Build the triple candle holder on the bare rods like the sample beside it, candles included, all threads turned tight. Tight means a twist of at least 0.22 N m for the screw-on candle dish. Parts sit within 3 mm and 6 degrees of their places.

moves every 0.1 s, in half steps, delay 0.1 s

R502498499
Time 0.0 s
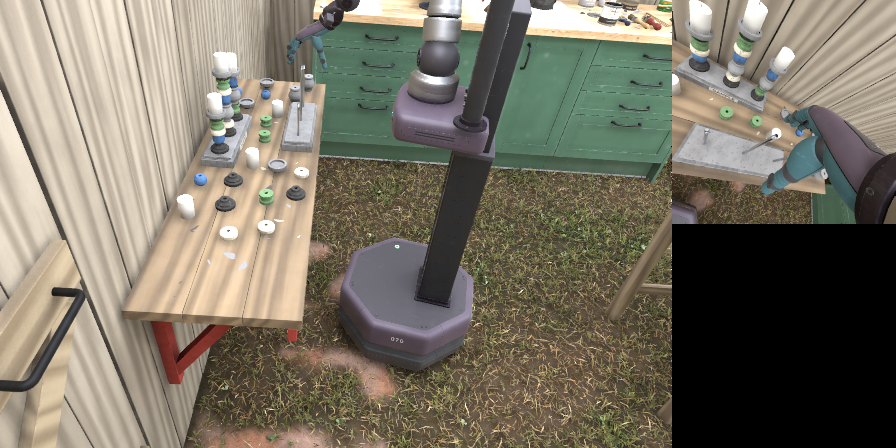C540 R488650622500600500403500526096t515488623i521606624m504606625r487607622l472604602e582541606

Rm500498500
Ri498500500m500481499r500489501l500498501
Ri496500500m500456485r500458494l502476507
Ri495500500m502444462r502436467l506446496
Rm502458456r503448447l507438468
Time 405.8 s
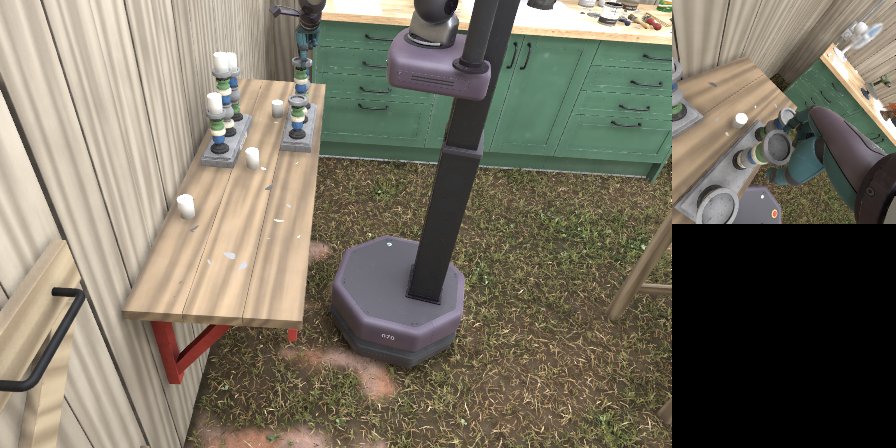C540 R484646620501600500466501594044t515507624i515587626m506544574r490540565l478540558e520524549

R497496499501384502500
R497494497499386503500l501499501e531448683
R499494498497388503500
R501494497497388503500
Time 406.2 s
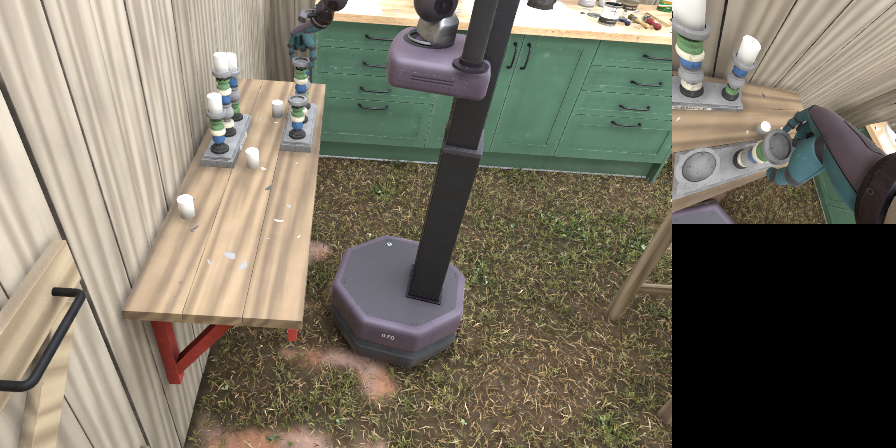C540 R484646619502600501419501558044t515507624i515587626m506544574r490540566l478540559e523515572

R502496499497390503500e524498619
R502496499499386503500e502512585
R503498501498382501500
R504500500498376501500
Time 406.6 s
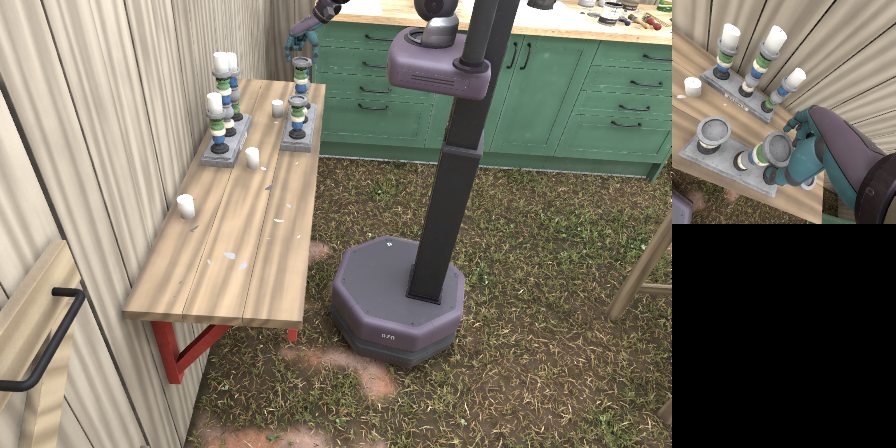C540 R483646619500600501401500488044t515507624i515587626m506544574r490540566l479539560e526514596

R507500502497370499500
R509500501499364498500
R509500501499360498500e446552514
R507500502499360498500e439556498
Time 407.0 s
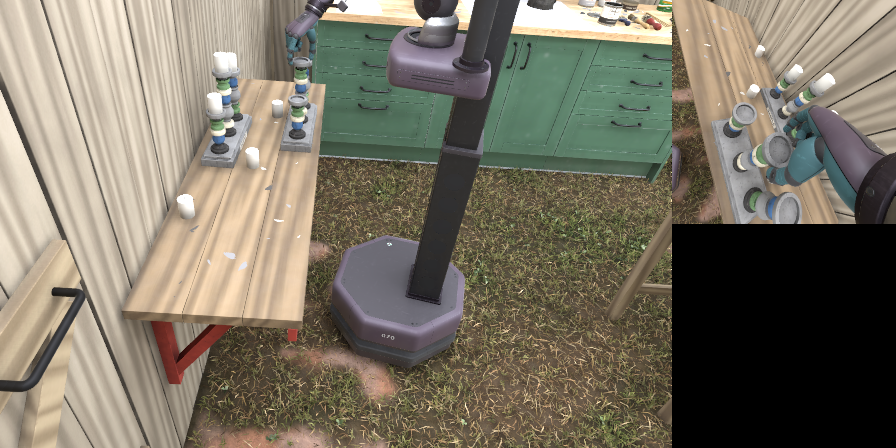C540 R483646619499600501438500422044t515507624i515587626m506544574r490540566l479539560e519521602

R507500502499360498500
R505500502499368498500
R504500500499384498500
R503500501499414498500t500505500i500496500
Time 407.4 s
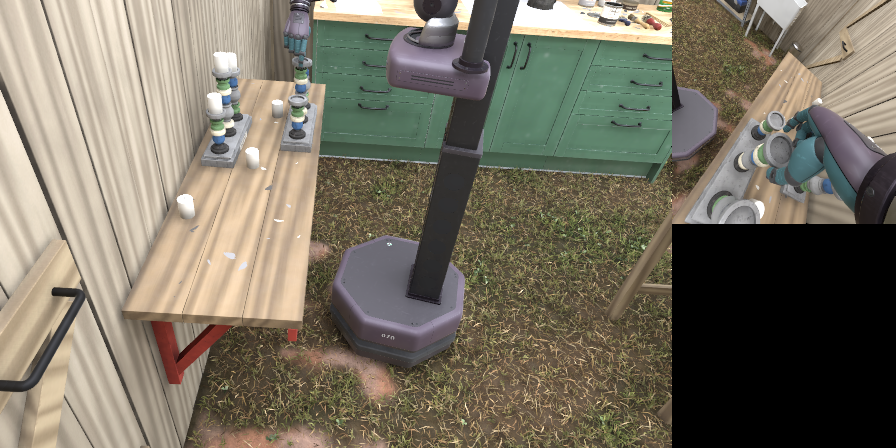C540 R484646619499600500514500401044t515507624i515587626m506544574r490540566l479539560e510529599

R503500501500452500500
Ri500496500
R503500501500496500500t500499500i500495500
Ri500495500
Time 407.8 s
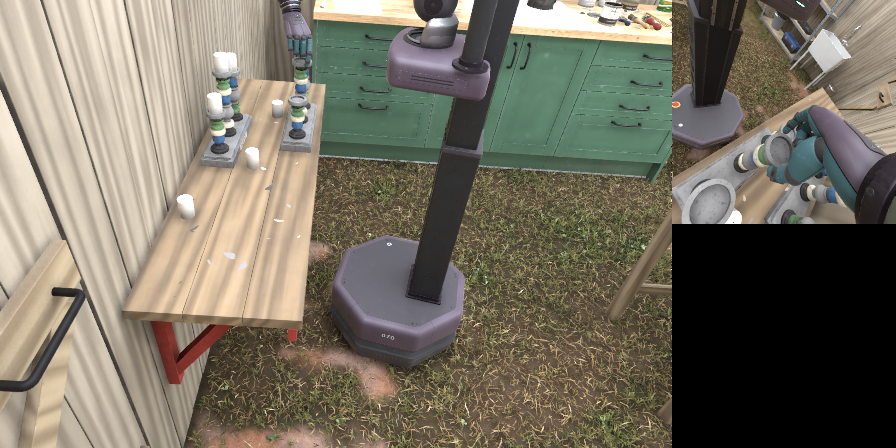C540 R484646619500600500542500409039t515509624i515583626m506544574r490540566l479539560e509530598

Ri500495500
Ri500495500
Rt500505500
R501498502500516500500t500512500i501490499m500500497r500500498l500501498
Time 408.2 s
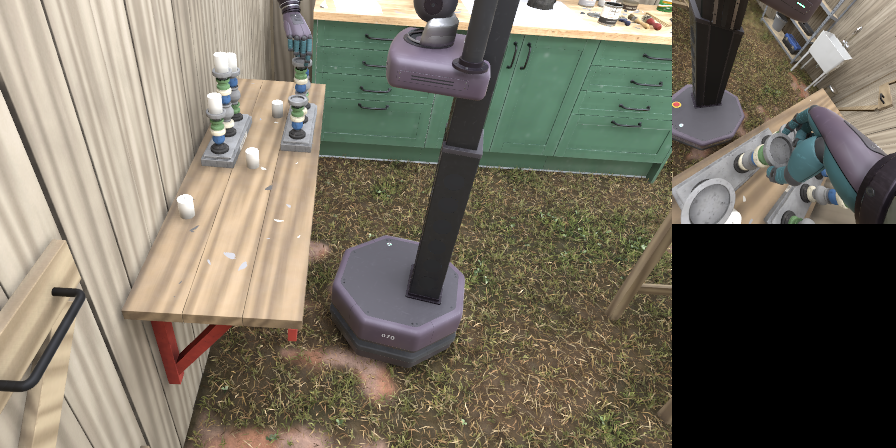C540 R484646619500600500542500409038t515508624i515578626m506544574r490540566l479539560e508531598

R501498502500544500500t500518499i501484497r500500497l501500497
R500498500500578500500i501483496m500500497
R502498499501608502500t500518498i501481496m500500497r500500497l501500497
R500498500501628502500t501518498m500500497r500500497
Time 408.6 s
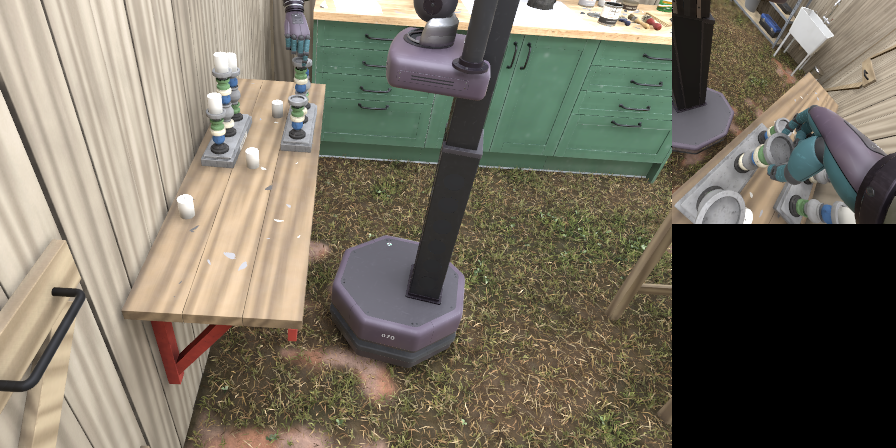C540 R484646619500600500506500400034t515511625i515577625m506544571r490540563l479539556e511528600

R501498502500638500500m500500497l500500498e548454507
R501498504500640500500m500500497r500500497l500500498
R501498504500640500500
R501498504501636502500m500500497r500501497l500501498
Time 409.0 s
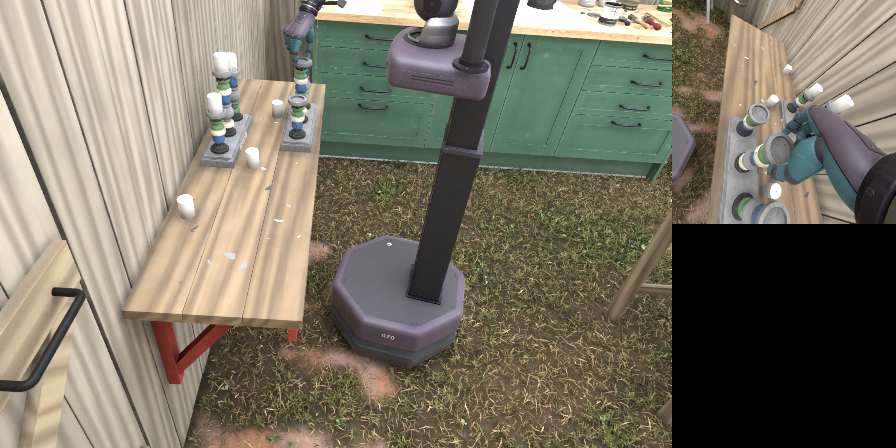C540 R483646619500600500431500428034t516512625i515578625m506544567r491540559l479539554e519520599

R501498504501632502500
R504498505500628500500t500517498m500500497l500501498
R506500504500622500500m500501498r499501498e509480424
R508500503502616499500
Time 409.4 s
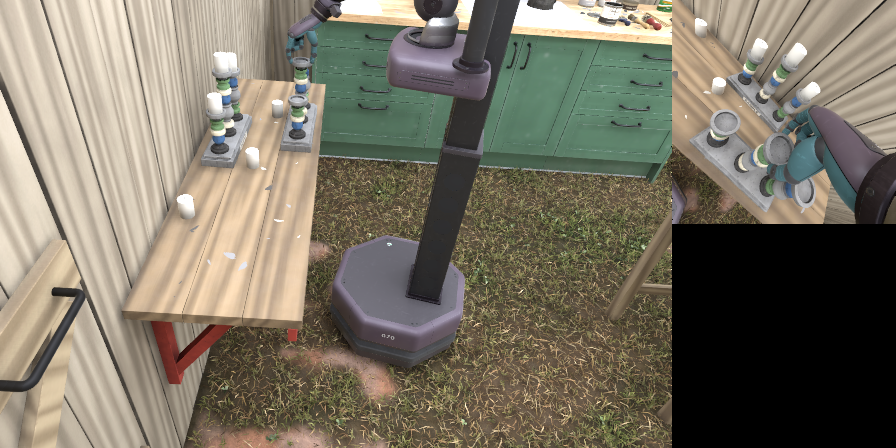C540 R483646619500600499400500497034t517512625i515578625m506544564r490541557l479541552e525514592

R508500503502612499500e483502378
R510498503502612499500t499516498r500502499l500501499
R510500505502614499500
R510500503501618497500
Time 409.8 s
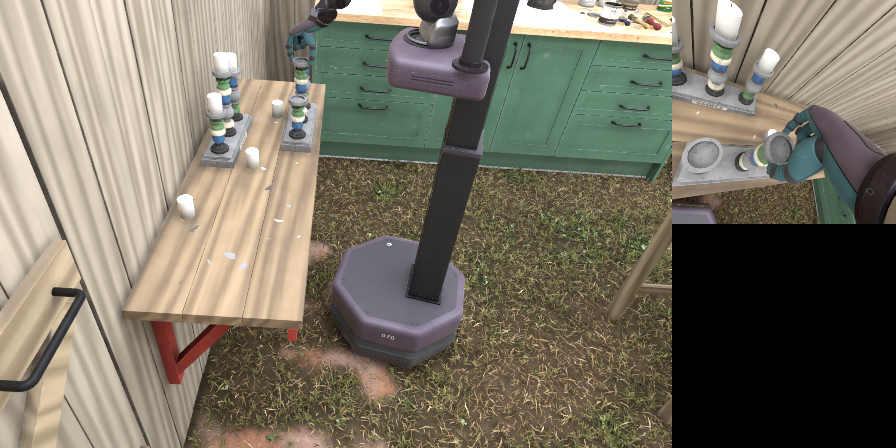C540 R483646619500600499420500560035t517512625i515578625m506545563r490543556l478542551e522515571

R508500503501624497500
R504500500502630499500t496517498e476612297
R502500499502634499500
R501500497502638499500
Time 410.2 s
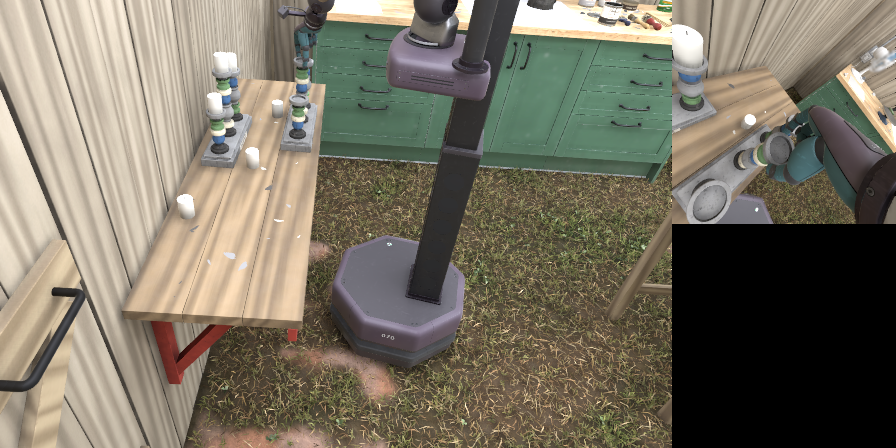C540 R484646620500600499484501599035t516511625i515577625m506545563r490543556l478542550e519530539

R501500497502638499500
R503500497501638497500
R503500497501638497500
R505500496499640498500
